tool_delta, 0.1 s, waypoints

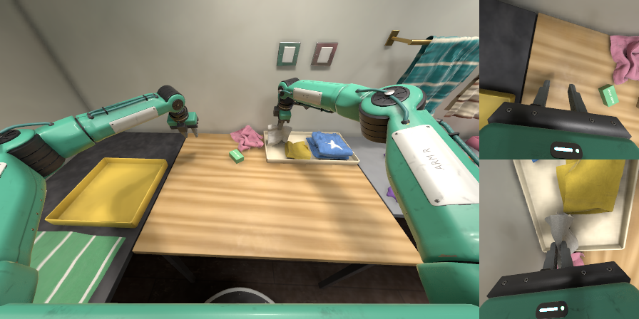R 204 438 709, 1 98 21, -4 21 -98, 8. L -223 421 613, 6 94 34, 100 -6 1, 38. Base. Head 0 43. Camera 1334, 0 69 73, 100 0 0

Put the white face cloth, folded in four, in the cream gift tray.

R501529504499500499497 L499500499501500498500 B500500500 E498499
